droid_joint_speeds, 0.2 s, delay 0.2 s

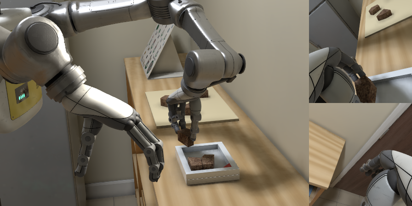R joints 13 137 -34 135 80 -18 52, 473 -482 1090, 0 0 -100, 100 0 0, 104, tips 9 -10 133, 25 112 135, 7 113 135, -11 113 131. L joints 98 27 -103 75 -66 103 8, 537 59 946, -1 1 -100, 61 -79 -1, 51, tips 13 -16 134, 26 -82 136, 7 -83 135, -11 -46 60. Torso joints 709. Base. Camera 654 -1204 1427, -15 94 -30, 99 14 -6

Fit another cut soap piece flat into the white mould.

[0.00, 0.00, 0.00, 0.00, 0.00, 0.00, 0.00, 0.00, 0.000, 0.000, 0.000, 0.000, 0.000, 0.000, 0.000, 0.000, 0.000, 0.000, 0.000, 0.000, 0.09, -0.38, -0.05, -0.56, -0.45, -0.06, -1.13, 0.65, 0.000, 0.000, 0.000, 0.000, 0.000, 0.000, 0.000, 0.000, 0.000, 0.000, 0.000, 0.000, 0.000, 0.000, 0.000, 0.00]
